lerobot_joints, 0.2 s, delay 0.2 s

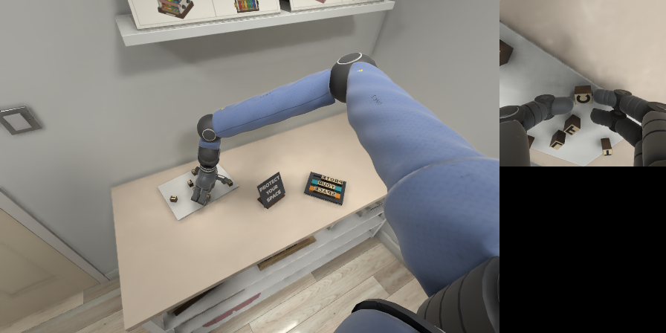R joints 88 27 -113 98 -56 -8 18, 771 -48 34, 10 16 -98, -77 64 2, 24, tips 0 -24 159, 15 23 160, -15 22 160. Torso joints 788. Camera 136 -31 807, 67 -23 -70, -32 -95 0
{"j1.pos": 88.2, "j2.pos": 27.4, "j3.pos": -113.3, "j4.pos": 98.0, "j5.pos": -55.7, "j6.pos": -7.5, "j7.pos": 18.3, "grip.pos": 16, "thumb_x.pos": 0.0, "thumb_y.pos": -24.4, "thumb_z.pos": 159.1, "index_x.pos": 15.2, "index_y.pos": 22.8, "index_z.pos": 160.3, "middle_x.pos": -15.2, "middle_y.pos": 22.0, "middle_z.pos": 159.9, "t1.pos": 787.9}

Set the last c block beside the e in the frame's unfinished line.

{"j1.pos": 88.2, "j2.pos": 27.4, "j3.pos": -113.3, "j4.pos": 98.0, "j5.pos": -55.7, "j6.pos": -7.5, "j7.pos": 18.3, "grip.pos": 11, "thumb_x.pos": 0.0, "thumb_y.pos": -20.0, "thumb_z.pos": 158.6, "index_x.pos": 15.2, "index_y.pos": 18.0, "index_z.pos": 160.3, "middle_x.pos": -15.2, "middle_y.pos": 17.3, "middle_z.pos": 159.6, "t1.pos": 787.9}
